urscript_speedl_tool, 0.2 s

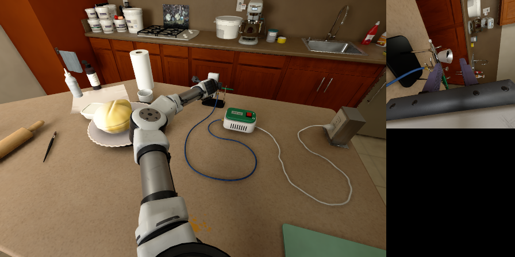R 126 420 839, 31 33 89, 10 -95 31, 38. Base. Head 0 42. Camera 1478, 0 67 74, 100 0 0

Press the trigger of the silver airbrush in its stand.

speedl(in_tool([-0.011, 0.045, -0.017, 0.43, 0.03, 0.00]), a=5)
rq_move(176)
set_base([0.000, 0.000, 0.00])
set_head([0.00, 0.00])
